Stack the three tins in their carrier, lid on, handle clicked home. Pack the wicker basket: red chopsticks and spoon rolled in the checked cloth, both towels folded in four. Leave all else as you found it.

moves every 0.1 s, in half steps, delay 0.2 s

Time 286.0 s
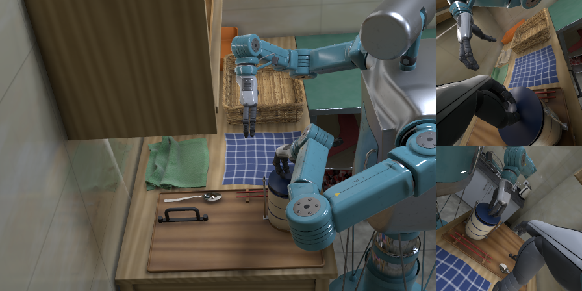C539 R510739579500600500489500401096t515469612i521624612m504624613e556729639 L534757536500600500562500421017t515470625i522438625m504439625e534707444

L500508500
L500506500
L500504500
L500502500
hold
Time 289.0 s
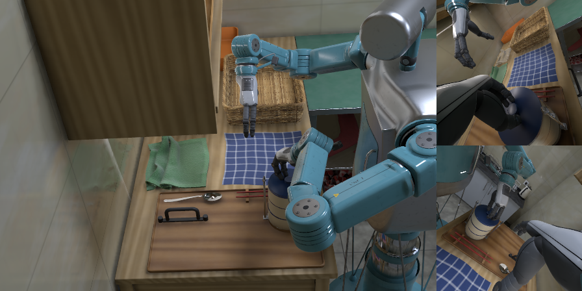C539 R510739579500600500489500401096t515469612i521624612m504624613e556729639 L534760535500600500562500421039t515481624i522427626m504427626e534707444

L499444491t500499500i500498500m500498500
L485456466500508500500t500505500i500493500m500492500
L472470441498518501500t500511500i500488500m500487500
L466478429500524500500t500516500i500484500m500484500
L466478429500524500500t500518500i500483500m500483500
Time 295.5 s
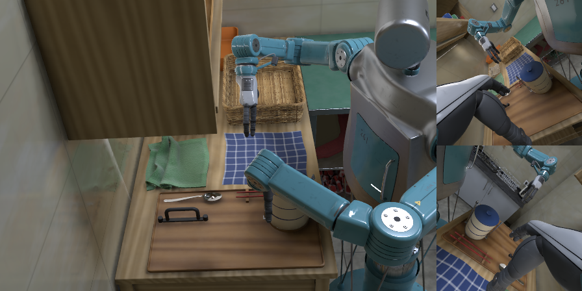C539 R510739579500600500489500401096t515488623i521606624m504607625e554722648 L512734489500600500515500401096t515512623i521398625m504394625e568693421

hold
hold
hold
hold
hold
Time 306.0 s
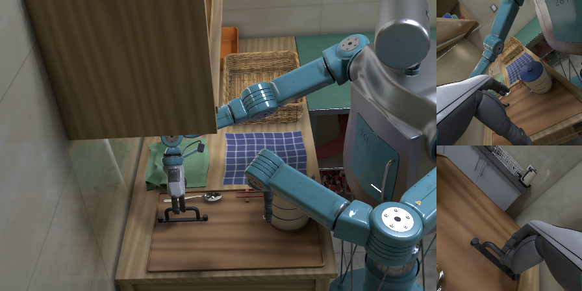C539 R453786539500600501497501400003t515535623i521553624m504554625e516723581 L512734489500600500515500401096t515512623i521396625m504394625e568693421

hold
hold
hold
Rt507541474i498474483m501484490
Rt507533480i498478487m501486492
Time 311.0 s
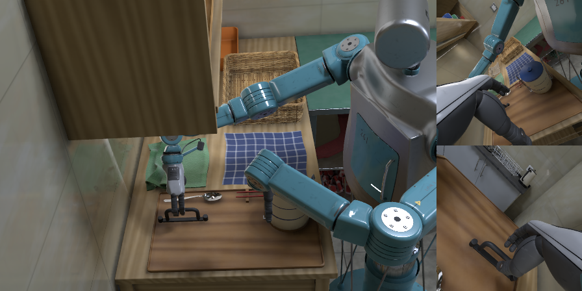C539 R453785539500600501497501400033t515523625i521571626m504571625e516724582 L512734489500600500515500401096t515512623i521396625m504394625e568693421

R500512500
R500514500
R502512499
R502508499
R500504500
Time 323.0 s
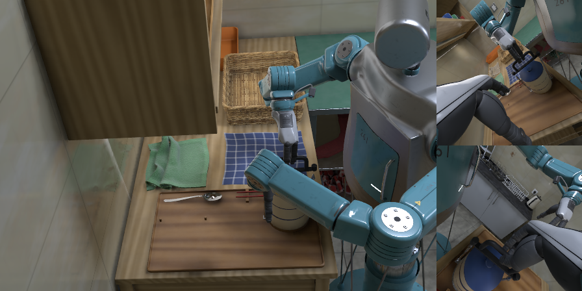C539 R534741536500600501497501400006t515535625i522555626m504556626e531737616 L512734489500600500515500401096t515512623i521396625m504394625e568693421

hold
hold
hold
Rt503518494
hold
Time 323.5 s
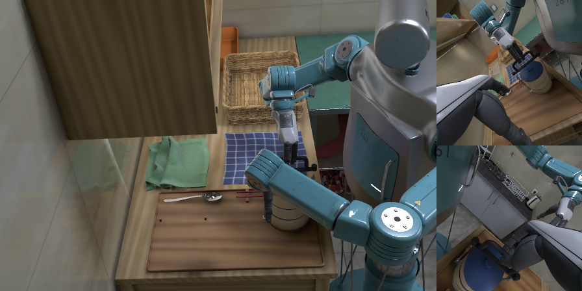C539 R534741536500600501497501400006t515535625i522555626m504556626e531737616 L512734489500600500515500401096t515512623i521396625m504394625e568693421

hold
hold
hold
hold
hold
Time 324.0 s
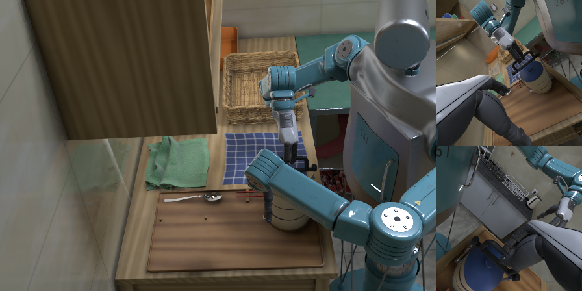C539 R534741536500600501497501400006t516535625i522555626m504556626e531737616 L512734489500600500515500401096t515512623i521396625m504394625e568693421

hold
hold
hold
hold
hold
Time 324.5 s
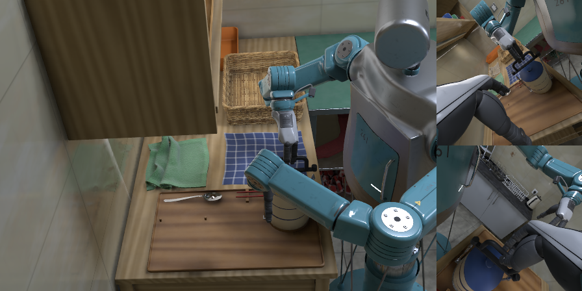C539 R534741536500600501497501400006t516535625i522555626m504556626e531737616 L512734489500600500515500401096t515512623i521396625m504394625e568693421

hold
hold
hold
hold
hold
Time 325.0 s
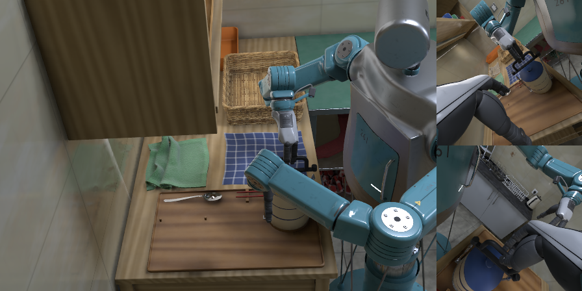C539 R534741536500600501497501400006t516535625i522555626m504556626e531737616 L512734489500600500515500401096t515512623i521396625m504394625e568693421

R500506500e506508498
R499510498
R499512498499500502500
R500512500
R500512500
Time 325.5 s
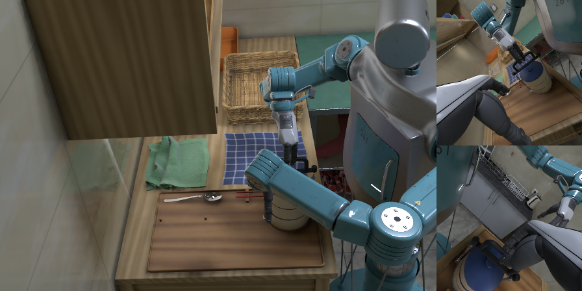C539 R534742535500600500497500400006t516535625i522555626m504556626e532738616 L512734489500600500515500401096t515512623i521396625m504394625e568693421

R500508500
R498508501
R498506501
R500506500
R500506500
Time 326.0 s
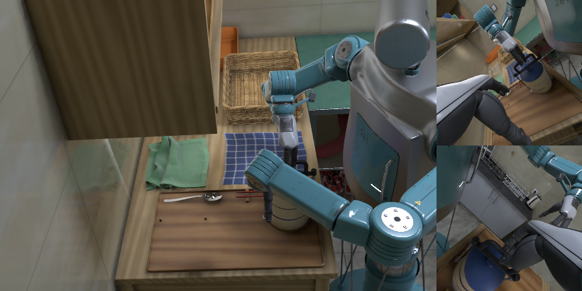C539 R533745535499600500497500400006t516535625i522555626m504556626e534739617 L512734489500600500515500401096t515512623i521396625m504394625e568693421

hold
R500502500
hold
hold
hold
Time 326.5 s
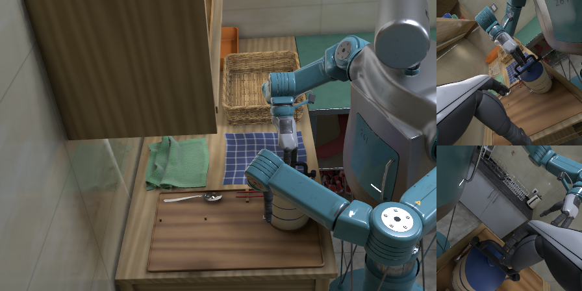C539 R533746535499600500497500400006t516535625i522555626m504556626e535740617 L512734489500600500515500401096t515512623i521396625m504394625e568693421

hold
hold
R500502500
R500506500
R500508500
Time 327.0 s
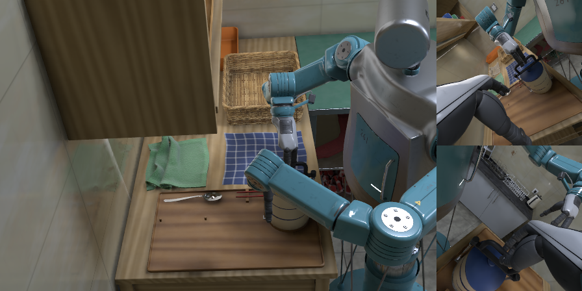C539 R533746535499600500497500400006t516535625i522555626m504556626e535740617 L512734489500600500515500401096t515512623i521396625m504394625e568693421

R500506500
hold
R500502500
hold
hold
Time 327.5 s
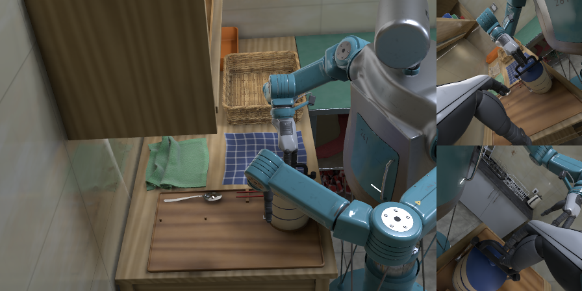C539 R533747536499600500497500400006t516535625i522555626m504556626e535740618 L512734489500600500515500401096t515512623i521396625m504394625e568693421

R500502500
R500504500
R500506500
R500508500
hold
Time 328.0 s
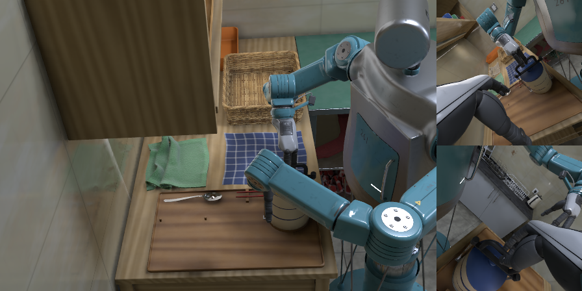C539 R533748535499600500497500400005t516535625i522555626m504556625e536740618 L512734489500600500515500401096t515512623i521396625m504394625e568693421

hold
hold
hold
hold
hold
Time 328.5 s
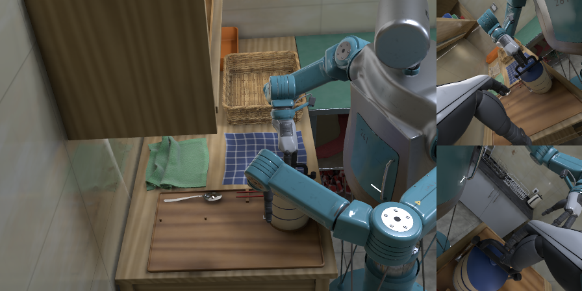C539 R533749536499600500497500400002t516537624i522554625m504554625e536741618 L512734489500600500515500401096t515512623i521396625m504394625e568693421

Rt501517494m500496498
hold
hold
hold
hold
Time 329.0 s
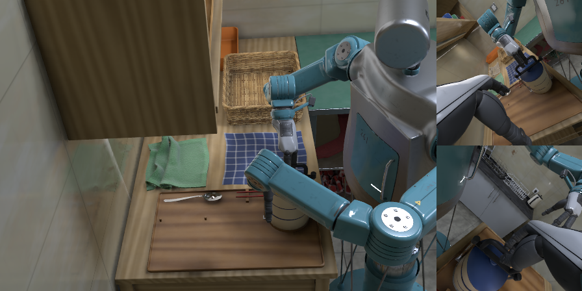C539 R533749536499600500497500400002t516537624i522554625m504554625e536741618 L512734489500600500515500401096t515512623i521396625m504394625e568693421

hold
hold
hold
hold
hold
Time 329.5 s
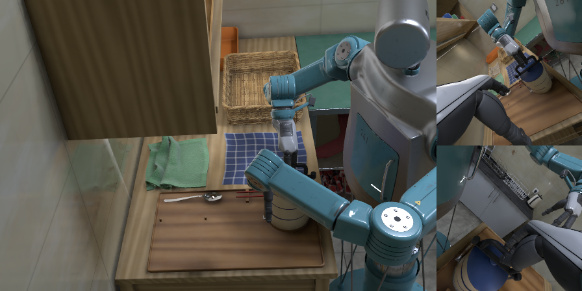C539 R533749536499600500497500400002t516537624i522554625m504554625e536741618 L512734489500600500515500401096t515512623i521396625m504394625e568693421

hold
hold
hold
hold
hold
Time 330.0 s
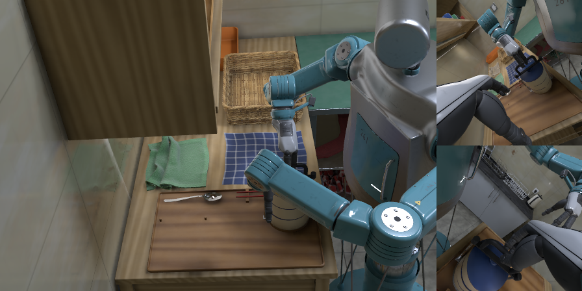C539 R533749536499600500497500400002t516537624i522554625m504555625e536741618 L512734489500600500515500401096t515512623i521396625m504394625e568693421

hold
hold
hold
hold
hold
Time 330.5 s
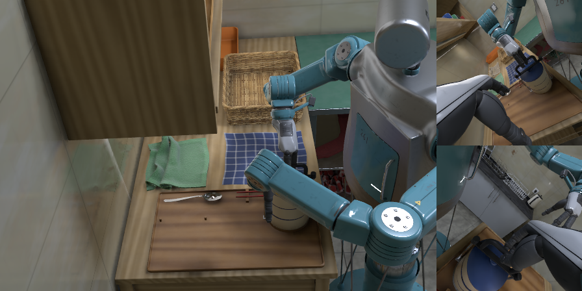C539 R533749536499600500497500400002t516537624i522554625m504555625e536741618 L512734489500600500515500401096t515512623i521396625m504394625e568693421

hold
hold
R499506498
R499510498
R500512500
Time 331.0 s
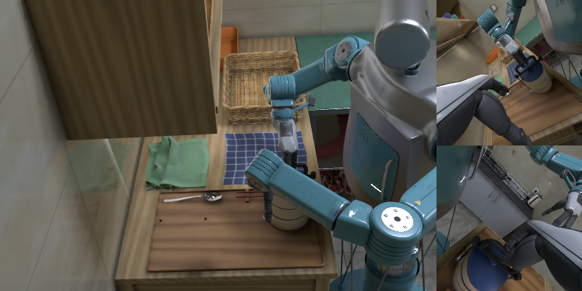C539 R533749536499600500497500400002t516537624i522554625m504554625e536741618 L512734489500600500515500401096t515512623i521396625m504394625e568693421

R500510500t502511496
R500512500t501510496
R500512500
R500512500
R500512500t502510496
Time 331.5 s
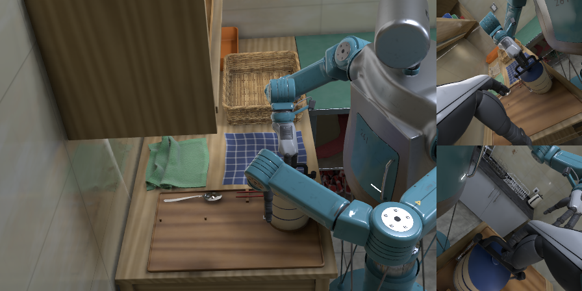C539 R533752535499600500497500400000t515543622i521551625m504551623e538742620 L512734489500600500515500401096t515512623i521396625m504394625e568693421

R500512500
R500510500
R500510500
R500508500
R500506500t501507498i499493498
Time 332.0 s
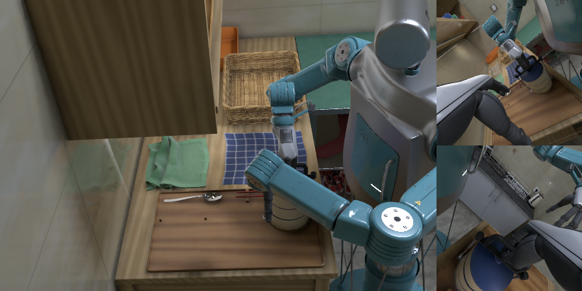C539 R533755535499600500497500400000t515544622i521551625m504551623e540743621 L512734489500600500515500401096t515512623i521396625m504394625e568693421

Rt500498500i500499500m500502501
Rt500498500
hold
hold
Rt501503499i500498499
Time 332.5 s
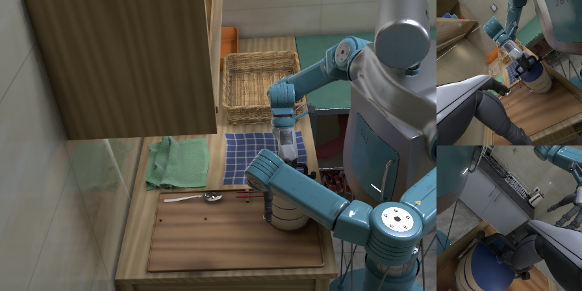C539 R533755535499600500497500400000t514540623i521551625m504553624e540743621 L512734489500600500515500401096t515512623i521396625m504394625e568693421

Rt502509497i499494498m500498499
Rt502514496i499491497m500496499
Rt501506499i499496499m500499500
Rt501499501i499500500m500502501
Rt501499500i499500500m500501501
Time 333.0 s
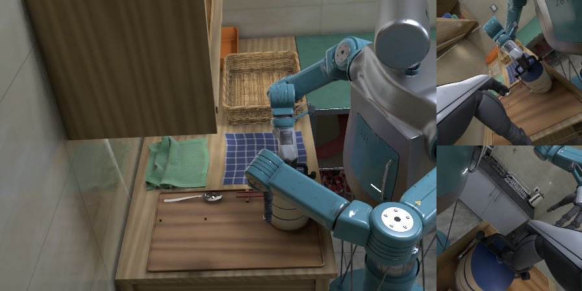C539 R533755535499600500497500400000t514543623i522550625m504551624e540743621 L512734489500600500515500401096t515512623i521396625m504394625e568693421

Ri500499500
Ri501499500
hold
hold
hold
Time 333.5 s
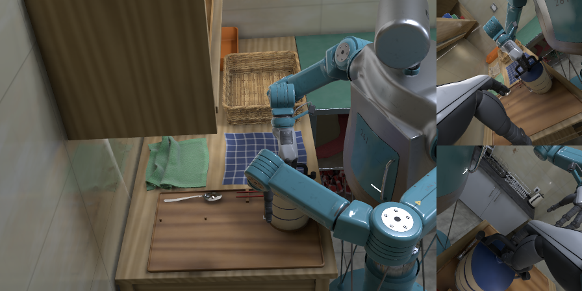C539 R533755535499600500497500400000t514540623i521550625m504552625e540743621 L512734489500600500515500401096t515512623i521396625m504394625e568693421

hold
hold
hold
Rt501502500i499499499
hold
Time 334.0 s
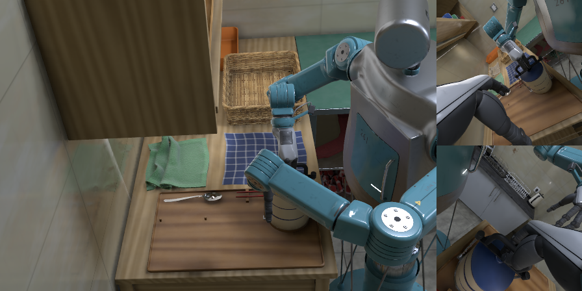C539 R533755535499600500497500400000t514540623i522550625m504552625e540743621 L512734489500600500515500401096t515512623i521396625m504394625e568693421

hold
hold
hold
hold
hold
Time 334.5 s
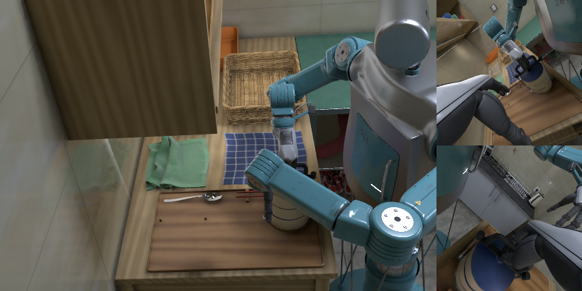C539 R533755535499600500497500400000t514541624i521551625m504552625e540743621 L512734489500600500515500401096t515512623i521396625m504394625e568693421

hold
hold
hold
Rt502505499i500497499m500499499
Rt502510497i499493498m500498499
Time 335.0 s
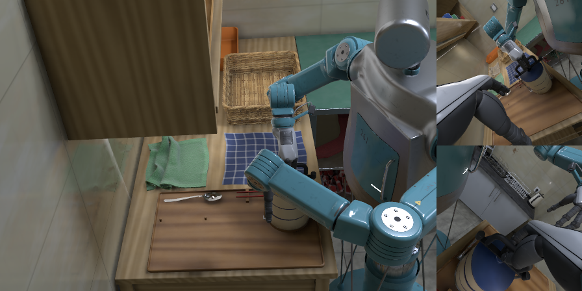C539 R533755535499600500497500400000t514541624i521551625m504552625e540743621 L512734489500600500515500401096t515512623i521396625m504394625e568693421

Rt502511496i499492497m500497498
R500504500t502506498i499496498m500500499
R498506501m500499500
R498508501t502506498i500495498
R498510501t502507498
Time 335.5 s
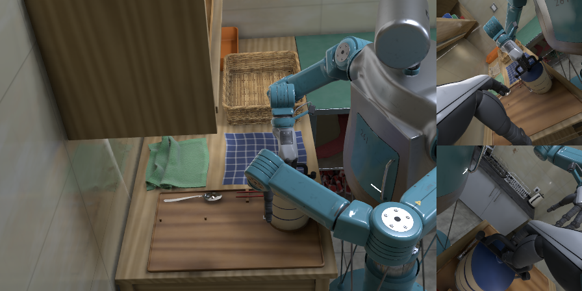C539 R534755535499600500497500400000t513542623i521550625m504552624e540743621 L512734489500600500515500401096t515512623i521396625m504394625e568693421

R498510501502502499500i500494498
Rt502509497i499493498m500498499
Rt502510496i499493497
Rt502511496i499492497m501497499
Rt503512495i499491496
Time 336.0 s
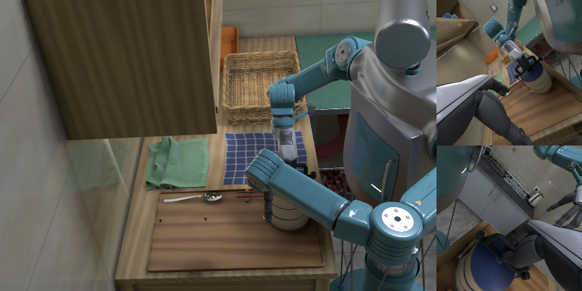C539 R533755535499600500496500400000t514542623i521550625m504551624e540743621 L512734489500600500515500401096t515512623i521396625m504394625e568693421

R501510502t503513495m500497498
Rm500497498
R501512502
R501514502
R501516502
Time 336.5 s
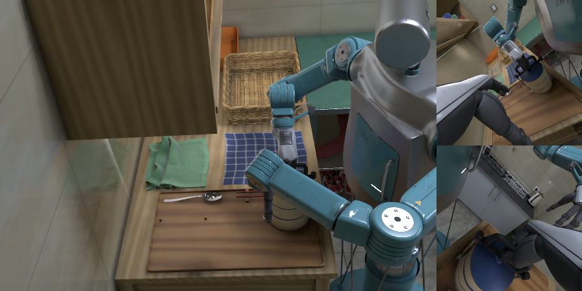C539 R533756535499600500496500400000t514543623i522549625m504550624e540743621 L512734489500600500515500401096t515512623i521396625m504394625e568693421

R501518502
hold
hold
hold
R501518504
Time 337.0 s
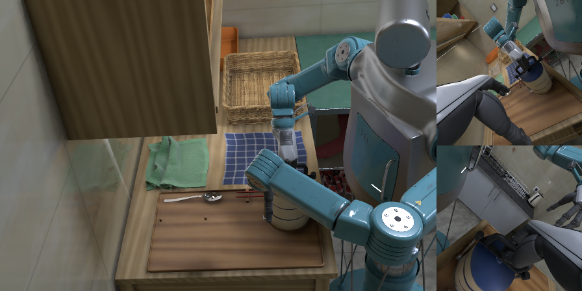C539 R533756535499600500496500400000t514543623i522549625m504550624e540743621 L512734489500600500515500401096t515512623i521396625m504394625e568693421

R501520504
R501522502
R501524502
hold
hold
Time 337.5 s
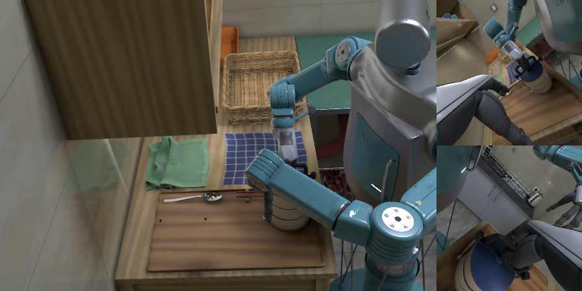C539 R533756535499600499496499400000t514543623i522549625m504550624e540743621 L512734489500600500515500401096t515512623i521396625m504394625e568693421

hold
hold
hold
R501518504
R501510504
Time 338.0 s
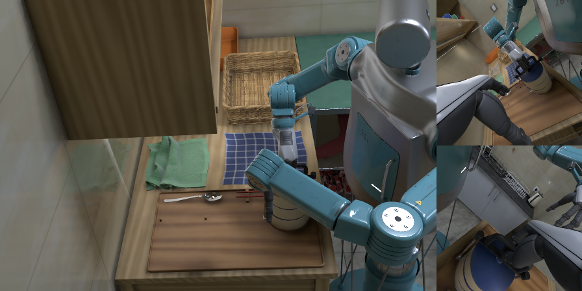C539 R533756535499600499496499400000t514543623i522549625m504550624e540743621 L512734489500600500515500401096t515512623i521396625m504394625e568693421

R501504502
R501498502
R501490502
R501484502
R500482500
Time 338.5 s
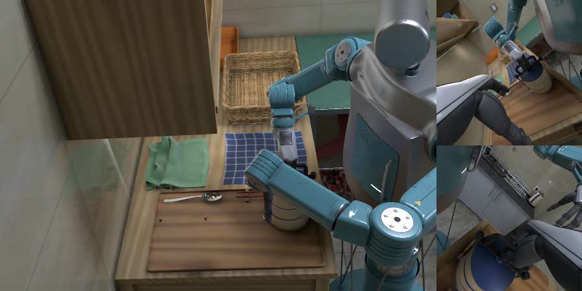C539 R533755536499600500496500400000t514543623i522549625m504550624e540743621 L512734489500600500515500401096t515512623i521396625m504394625e568693421

R500482500
R499482498
R499482498
R501486498i498490496
R502490499
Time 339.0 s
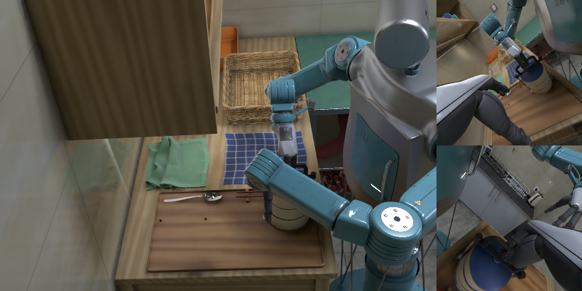C539 R533752536499600501496501400000t514543623i522550625m504550624e537741620 L512734489500600500515500401096t515512623i521396625m504394625e568693421

hold
R500488500
Ri498489495
hold
hold
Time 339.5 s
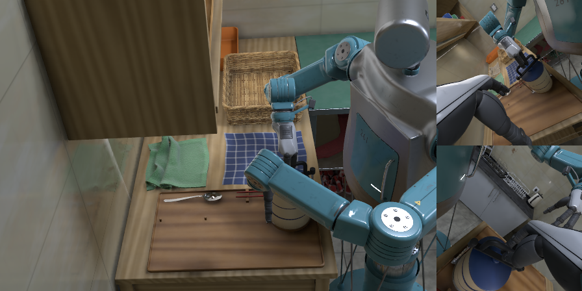C539 R533750536499600500496500400000t514543623i522551625m504550624e537741619 L512734489500600500515500401096t515512623i521396625m504394625e568693421

hold
R500492500
R500490500
R500490500
R500490500
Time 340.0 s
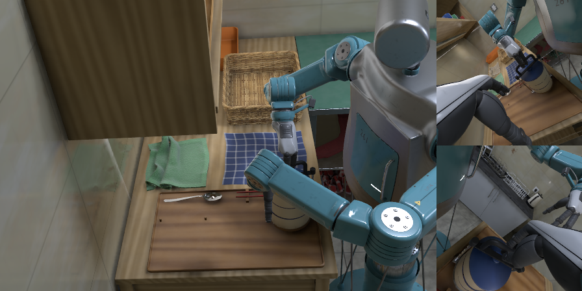C539 R533750536499600500496500400000t513543623i521551625m504550624e536741619 L512734489500600500515500401096t515512623i521396625m504394625e568693421

hold
hold
R502494499
hold
hold
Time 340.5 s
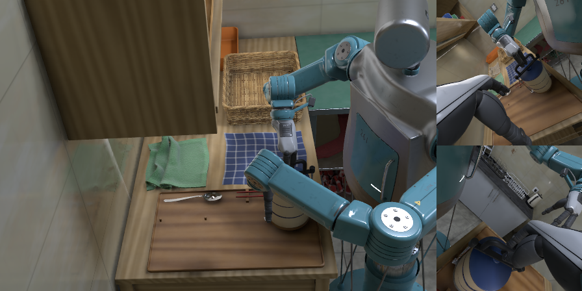C539 R533749536499600500496500400000t513543623i521551625m504550624e536740619 L512734489500600500515500401096t515512623i521396625m504394625e568693421

hold
hold
R500492500
Rt503512496
R500490500
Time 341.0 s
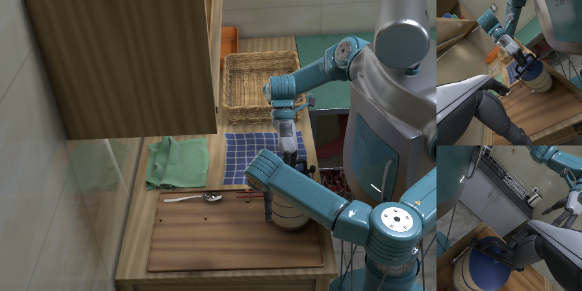C539 R533749536499600500496500400000t513543623i521551625m504550624e536740619 L512734489500600500515500401096t515512623i521396625m504394625e568693421

R500490500
Rt503513495
hold
hold
Rt502513495
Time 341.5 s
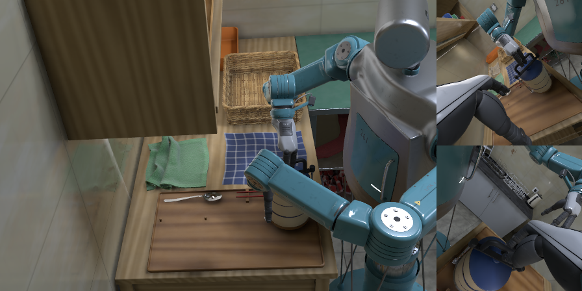C539 R533748536499600500496500400000t513543624i521550625m504550624e535740618 L512734489500600500515500401096t515512623i521396625m504394625e568693421

R502494499
hold
hold
hold
hold
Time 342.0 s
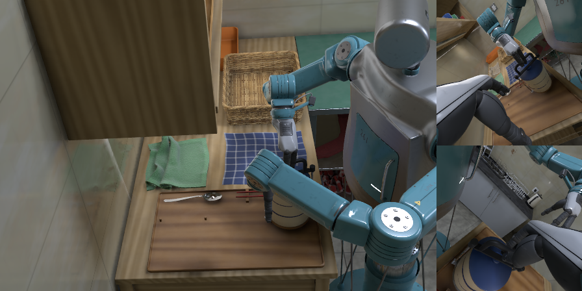C539 R533748536499600500496500400000t513543623i521550625m504550624e535740618 L512734489500600500515500401096t515512623i521396625m504394625e568693421

hold
hold
hold
hold
hold
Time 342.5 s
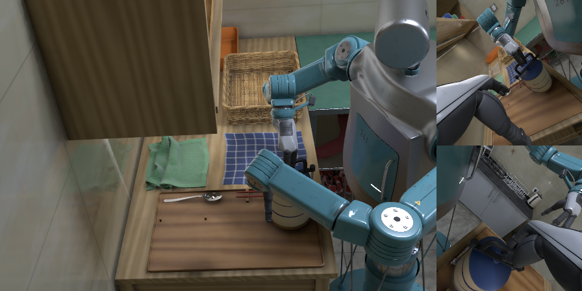C539 R533748536499600500496500400000t513543623i521550625m504550624e535740618 L512734489500600500515500401096t515512623i521396625m504394625e568693421

hold
hold
hold
hold
hold
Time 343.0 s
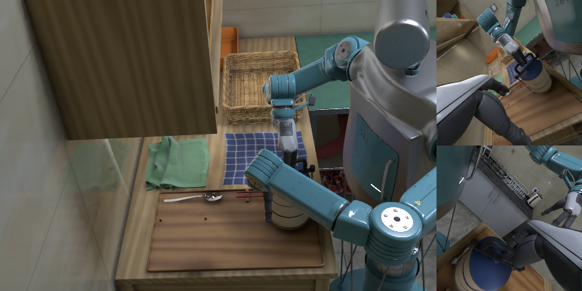C539 R533748536499600500496500400000t513543623i521550625m504550624e535740618 L512734489500600500515500401096t515512623i521396625m504394625e568693421

hold
hold
hold
hold
hold
